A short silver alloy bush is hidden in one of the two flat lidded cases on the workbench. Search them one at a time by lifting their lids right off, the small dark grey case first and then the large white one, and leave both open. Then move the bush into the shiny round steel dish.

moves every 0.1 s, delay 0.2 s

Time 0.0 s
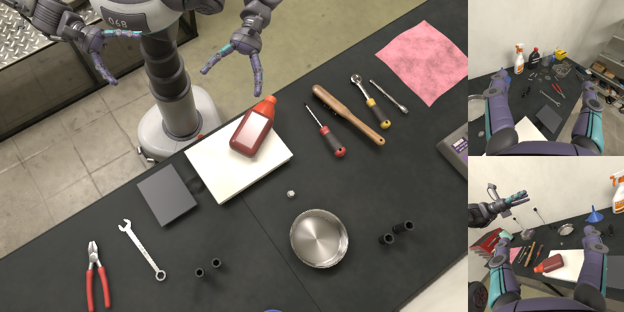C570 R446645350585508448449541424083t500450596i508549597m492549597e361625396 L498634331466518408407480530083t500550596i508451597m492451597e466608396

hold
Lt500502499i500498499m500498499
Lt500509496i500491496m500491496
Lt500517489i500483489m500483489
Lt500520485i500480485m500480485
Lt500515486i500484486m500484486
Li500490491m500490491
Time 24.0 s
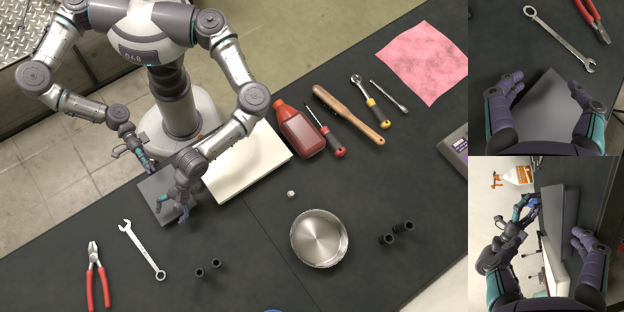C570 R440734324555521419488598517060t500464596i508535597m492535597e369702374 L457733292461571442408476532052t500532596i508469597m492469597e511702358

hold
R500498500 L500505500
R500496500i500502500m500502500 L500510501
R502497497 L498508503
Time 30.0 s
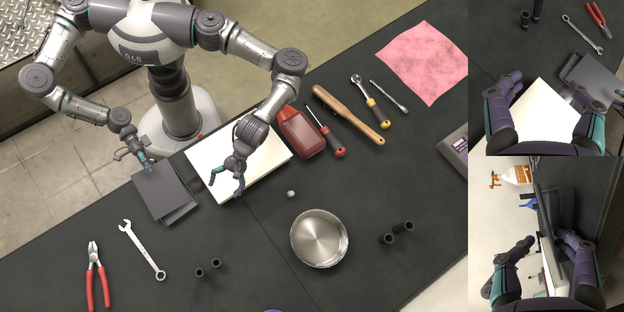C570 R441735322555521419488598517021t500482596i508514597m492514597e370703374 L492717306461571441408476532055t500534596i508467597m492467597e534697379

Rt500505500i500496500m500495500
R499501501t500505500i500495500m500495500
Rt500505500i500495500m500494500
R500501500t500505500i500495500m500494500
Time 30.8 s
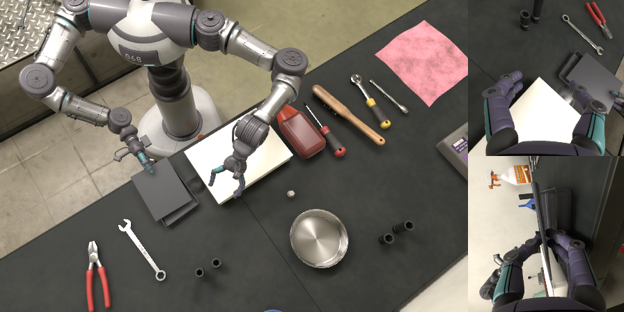C570 R441736322555521419488598517002t500492596i508504597m492505598e370704374 L492717306461571442408476532055t500534596i508467597m492467597e534697379

Rt500530471i500475480m500472478
Rt500528473m500473479
Rm500472479
Rt500527475i500475480
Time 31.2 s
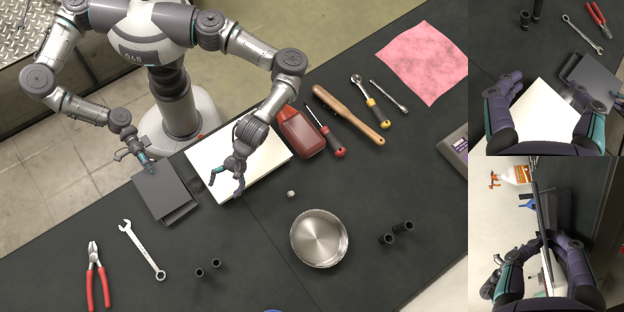C570 R441736322555521419488598517000t500495595i508503596m492504596e370704374 L492717306461571442408476532055t500534596i508467597m492467597e534697379

hold
hold
R500493500
R499485500
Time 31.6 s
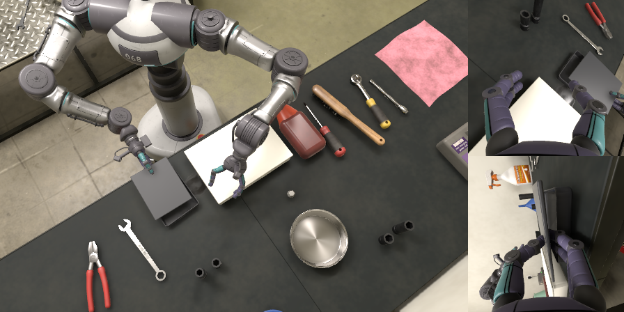C570 R441736322555521419488598517000t500496594i508503596m492504597e370704374 L492717306461571442408476532055t500534596i508467597m492467597e534697379

R494480499
R486480498499500499500
R472488494497500499500
R459496491496500498500
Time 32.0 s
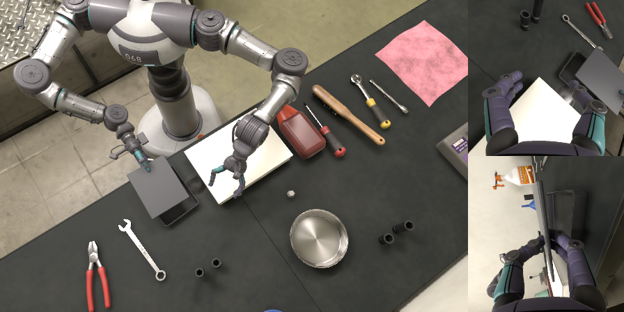C570 R440730322555521419488598517000t500496594i508503596m492504597e369700374 L492717306461571442408476532055t500534596i508467597m492467597e534697379

R450502489496500497500t500526476i500474479
R449507488496500497500
R456516490496500497500
R467525493
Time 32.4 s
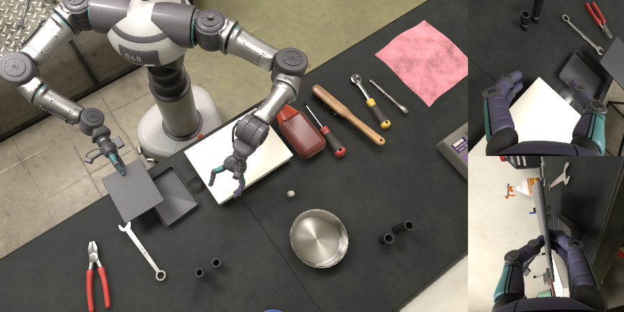C570 R422728318555514418492599512000t500496594i508503596m492504597e357701381 L492717306461571442408476532055t500534596i508467597m492467597e534697379

R481528497
R493525499
R499518500e505515503
R501512500e504509501
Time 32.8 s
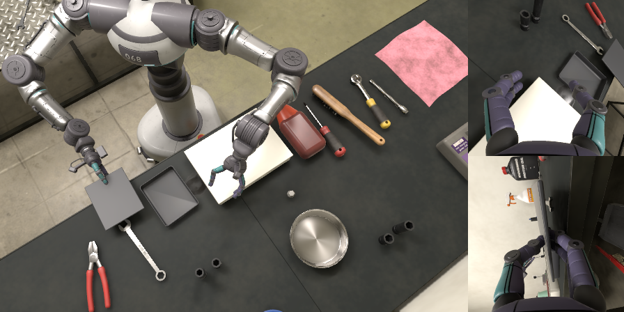C570 R410739315556511418494599509000t500495594i508503596m492504597e351715390 L492717306461571442408476532055t500534596i508467597m492467597e534697379

R501506500e502505501
Re501503501
Rt500526477i500474478m500472478
R500500501
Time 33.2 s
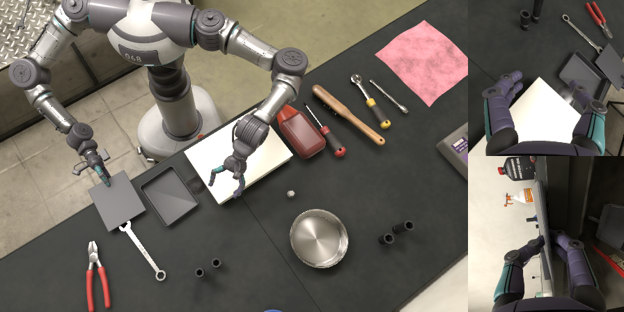C570 R410743315556511418494599509000t500495594i508503596m492504597e352720391 L492717306461571442408476532055t500534596i508467597m492467597e534696379

Rt500521484i500479485m500477485 L502501501t500499500i500501500m500502500
Rt500508496i500492496m500491496 L508503505t500495500i500503500m500503500
R500499500t500500499i500501500m500501500 L516507510t500490499i500507500m500506500
Rt500500499 L522510514t500498500i500501500m500501500
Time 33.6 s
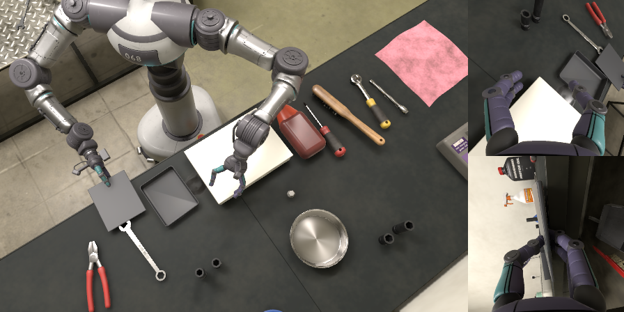C570 R410743315556511418494599509000t500495594i508503596m492504597e352720391 L493718306461571441408476532054t500533596i508467597m492467597e535696380

Rt500500499i500501500m500501500 L524511515500501500500t500503500i500499500m500499500
Rm500501500 L524510515
Rt500498500i500502500m500503500 L522510514
Rt500493501i500509500m500509500 L520509513
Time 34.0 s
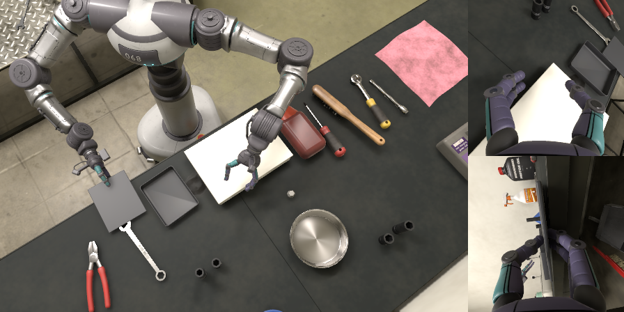C570 R410743315556511418494599509002t500492594i508506597m492506597e352720391 L502722312460571442409476533049t500530596i508470597m492469597e539697387

R500500500t500488501i500513499m500511499 L516508510
Rt500486502i500513500m500512500 L510504506
R499500501t500486501i500513500m500512500
R497501504t500487500i500512500m500512500
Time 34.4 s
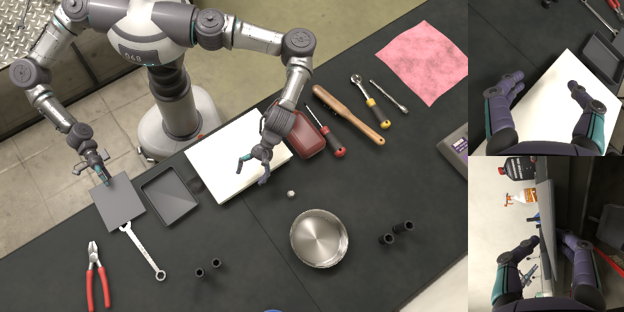C570 R410743315556511418494599509019t500485595i508514596m492514597e352720391 L510726317460571442409476533052t500532596i508469597m492469597e541697395

R495502508t500487500i500512500m500513500
R492502514t500488500i500512500m500513500
R488500519i500509500
R485498528t500497500
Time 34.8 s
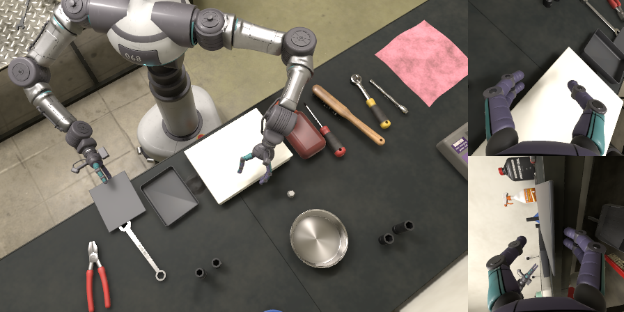C570 R408744318556511418494599509048t500469596i508528597m492528597e351720392 L510726317460571442409476533052t500532596i508469597m492469597e541697396

R487495535
R505486535499500500500
R526478531
R538478526500498500500
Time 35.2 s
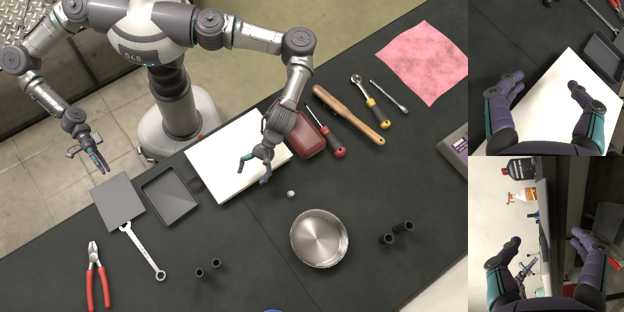C570 R403742330555511417494599509060t500464596i508535597m492535597e344718401 L510725317460571442409476533052t500532596i508469597m492469597e541697396

R544482523501497501500
R548488520501495501500
R550494518501493501500
R551496516501493501500
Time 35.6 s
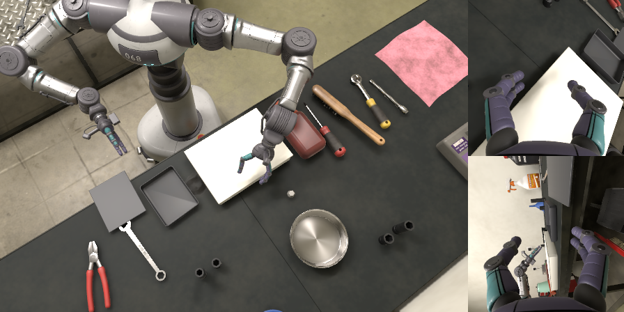C570 R420734341558511419493599509060t500464596i508535597m492535597e345713397 L510726317460571442409476533052t500532596i508469597m492469597e541697396

R551496516501493501500
R551496516501493501500
R551497516501493501500
R552497516501492501500
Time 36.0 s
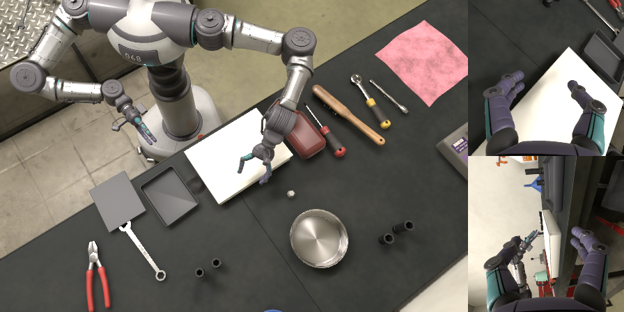C570 R442732348566514426490599510060t500464596i508535597m492535597e357714384 L510726317460571442409476533052t500532596i508469597m492469597e541697396

R551497516501492501500
R550496515501493500500
R548496514501494500500
R541497513501494501500
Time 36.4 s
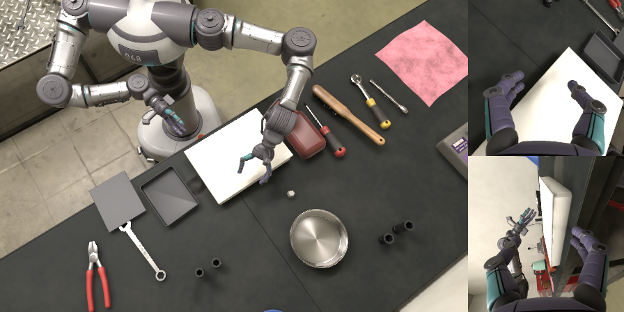C570 R464731355573516434488599510060t500464596i508535597m492535597e376716374 L510726317460571442409476533052t500532596i508469597m492469597e541697396

R533498511501495501500
R527498509501496500500
R521498507500497500500
R512499504500498500500
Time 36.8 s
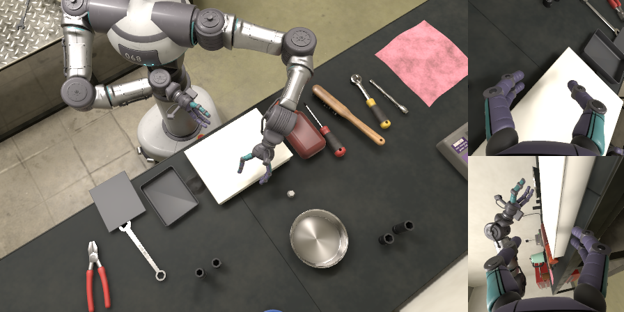C570 R480730361578517440486598510060t500464596i508535597m492535597e392716372 L510726317460571442409476533052t500532596i508469597m492469597e541697396

hold
hold
hold
R503503496 L499508500
R505506493 L499516499
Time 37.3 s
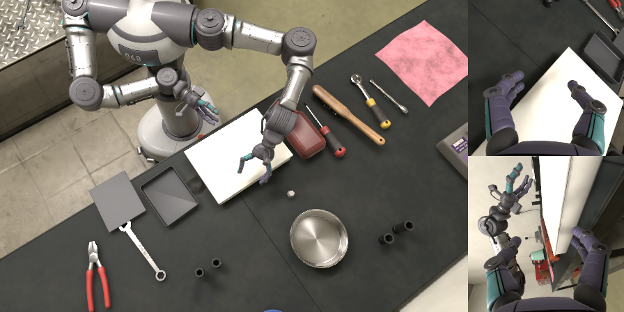C570 R485730362579517442486598510060t500464596i508535597m492535597e398716372 L510726317460571442409476533052t500532596i508469597m492469597e541697396

R506506492 L499517499
R506504492 L499514501
R505502492 L498507503
R505500493 L497502505
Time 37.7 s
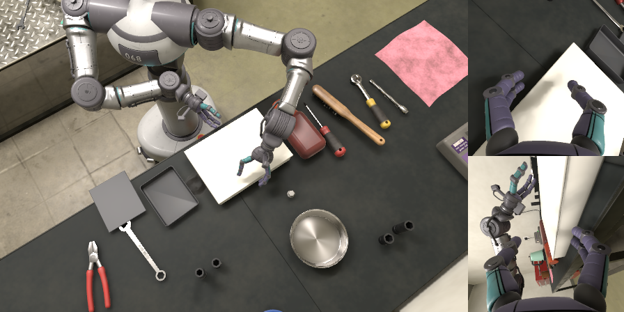C570 R487732360579517442486598510060t500464596i508535597m492535597e399717373 L510731316460571442409476533052t500532596i508469597m492469597e541697395

R504500494 L496500506
R504500494 L496499506
R503500494 L497499506
R503499494 L497499505
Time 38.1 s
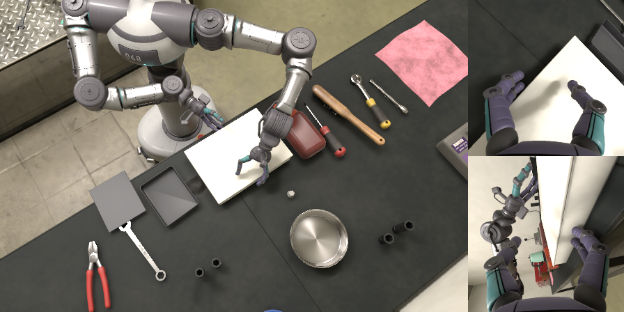C570 R489732357580517442486598510060t500464596i508535597m492535597e400717373 L509733318460571442409476533052t500532596i508469597m492469597e542697396

Ri500500501 Lm500508500
R501500496499500500500 Lm500513501
Lm500516501
Lm500518501
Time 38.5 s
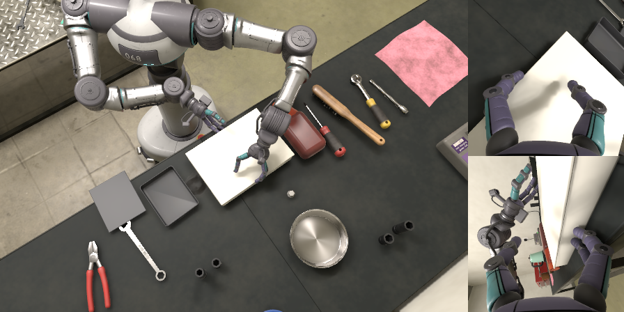C570 R490732356580518442486598511061t500464596i508536596m492535597e401716373 L508732320460571441409476534057t500532596i508469597m492457595e542697397

Ri500498502 L499500502m500520501
R502500495 L498499504m500522500
R504500493 L497499506m500524500
Ri500498502 Lm500522499
Lm500527499
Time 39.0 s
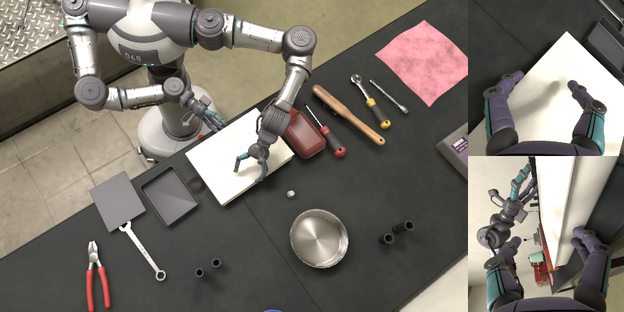C570 R490732355579519442485598511061t500464596i508536596m492535597e401716373 L507732320460571441409477534056t500532596i508469597m492461596e542697398

Ri500497503 Lm500530498
Lm500531497
Lm500533496
Lm500535496
Lm500536495
Ri500496502 Lm500537495
Lm500538495
Lm500539494
Lm500540494
Lm500540493
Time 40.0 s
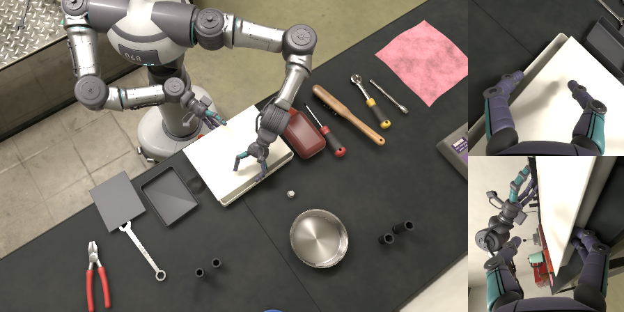C570 R490732355579520442484598512061t500464596i508536597m492535597e402716372 L508732320461570441409477534057t500532596i508469597m492459596e542697398

hold
Ri500495502
Lm500540493
R502500496t500498500i500497502m500502500 Lt500501500i500501500m500521501
R500500500 L500501499t500494500i500507500m500514502
R497500503t500499500 L503501495t500485498i500513499m500517501
R497500504 L505502491t500480497i500516498m500520501
Ri500501500 L505502490t500507500i500492500m500504500
Ri500503499 L503499494
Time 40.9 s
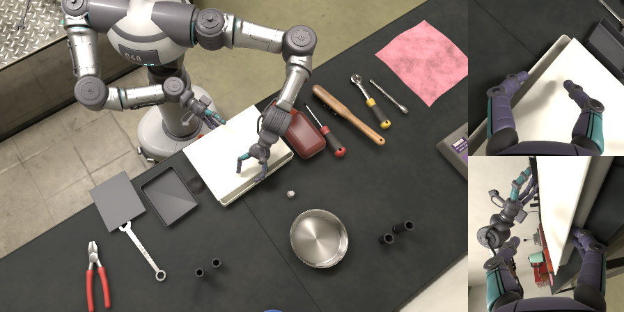C570 R489732356579518442485598511062t500463596i508534598m492537597e401716373 L509732319461571441409477533040t500523596i508477596m492467597e542697397

L501496498m500493499
Ri500502499 L500495499i500494500
Ri500501499 L499496500
L497498504m500499500
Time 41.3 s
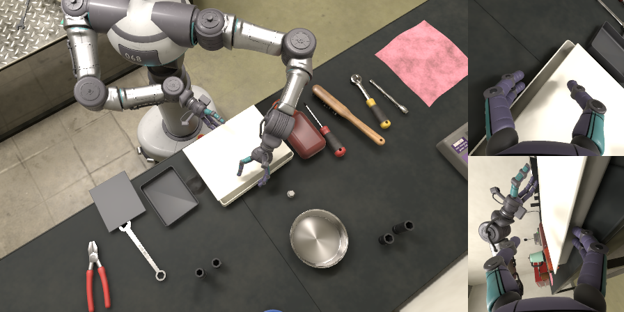C570 R489732356579518442486598510063t500463596i508536598m492537597e401717373 L510731317460571442409476533053t500532596i508468597m492469597e541697395

L495499508
L494500510
L493500511
L492500512
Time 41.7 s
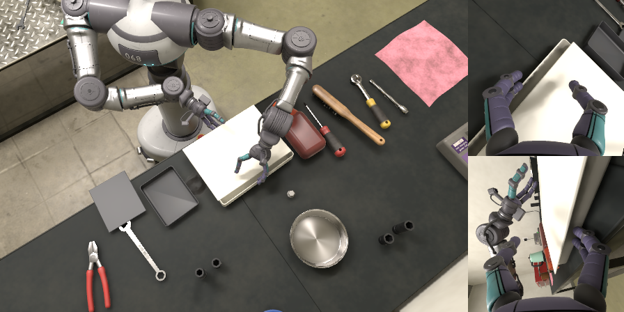C570 R489732356580518442486598510063t500463596i508537597m492537597e401717373 L508731319460571442409476533055t500534596i508467597m492467596e542697397

L492499512
L492499512
L493500510
L496500506
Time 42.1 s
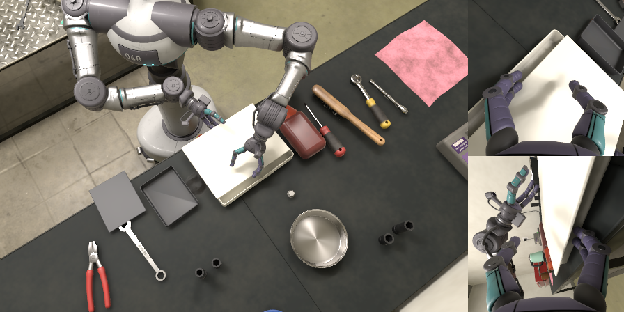C570 R489732356580518442486598510063t500463596i508537597m492537597e401717373 L505731324460571442409476533056t500534596i508467597m492466597e542697400

hold
hold
Rt500501500i500498500m500499500 L502490497
R500501501t500505500i500495500m500496500 L504480494
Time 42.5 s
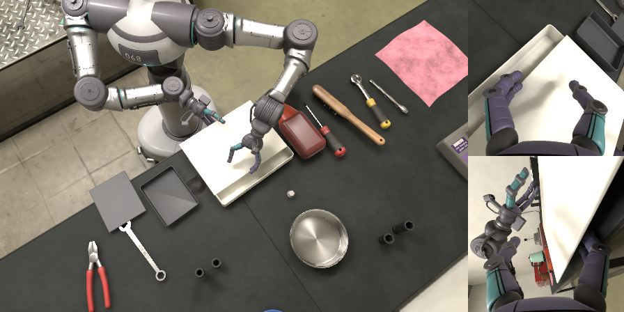C570 R489732356580518442486598510063t500463596i508537597m492537597e401717373 L504731326460571442409476533056t500534596i508467597m492467597e543697402

R499501501 L507475491
Ri500495500m500496500 L511474488
R499500501i500495500m500496500 L519474483
Rt500501500i500495500m500496500 L525476480
